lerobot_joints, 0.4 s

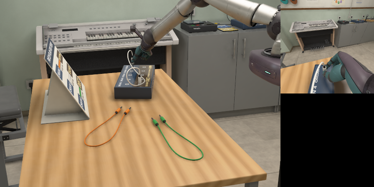R joints 48 73 -7 54 113 -23 -35, 503 -652 99, 50 -34 -79, -53 -85 2, 0, tips 16 37 124, 16 58 126, 7 45 63, -10 43 56, -22 42 51. Torso joints 761. Base. Camera 872 1288 615, -19 -92 -34, -98 21 -3
{"j1.pos": 47.5, "j2.pos": 72.9, "j3.pos": -7.4, "j4.pos": 53.6, "j5.pos": 113.0, "j6.pos": -23.1, "j7.pos": -35.5, "grip.pos": 0, "thumb_x.pos": 15.8, "thumb_y.pos": 36.6, "thumb_z.pos": 124.3, "index_x.pos": 15.6, "index_y.pos": 58.4, "index_z.pos": 125.5, "middle_x.pos": 6.8, "middle_y.pos": 45.1, "middle_z.pos": 62.6, "ring_x.pos": -10.5, "ring_y.pos": 42.8, "ring_z.pos": 55.6, "little_x.pos": -22.5, "little_y.pos": 42.2, "little_z.pos": 50.9, "t1.pos": 760.9, "forward.pos": 0.0, "left.pos": 0.0, "turn_left.pos": 0.0}

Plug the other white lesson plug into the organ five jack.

{"j1.pos": 47.6, "j2.pos": 73.1, "j3.pos": -7.3, "j4.pos": 53.5, "j5.pos": 113.0, "j6.pos": -23.2, "j7.pos": -35.6, "grip.pos": 0, "thumb_x.pos": 19.9, "thumb_y.pos": 70.9, "thumb_z.pos": 107.1, "index_x.pos": 23.0, "index_y.pos": 25.1, "index_z.pos": 107.4, "middle_x.pos": 6.8, "middle_y.pos": 45.1, "middle_z.pos": 62.8, "ring_x.pos": -10.1, "ring_y.pos": 43.3, "ring_z.pos": 55.6, "little_x.pos": -22.1, "little_y.pos": 42.2, "little_z.pos": 51.0, "t1.pos": 760.8, "forward.pos": 0.1, "left.pos": -0.1, "turn_left.pos": 0.0}
